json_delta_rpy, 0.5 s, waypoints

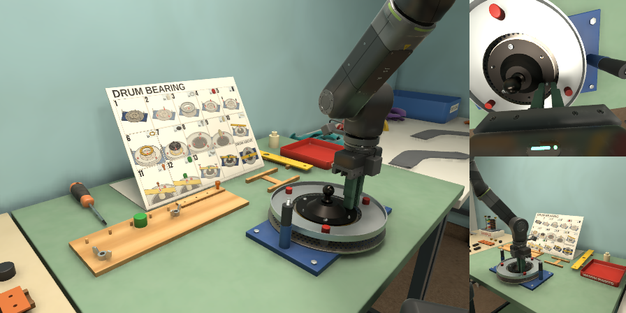R 240 -351 902, 0 0 -100, -58 -81 0, 12. Base. Camera 320 348 1239, 24 -91 -34, -96 -27 2

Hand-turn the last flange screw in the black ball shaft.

{"arm": {"position": {"x": 0.2, "y": -4.8, "z": 1.6}, "rotation": {"roll": -0.3, "pitch": -0.1, "yaw": 51.2}}, "base": {"forward": 0.1, "left": -0.1, "turn_left": 0.0}}
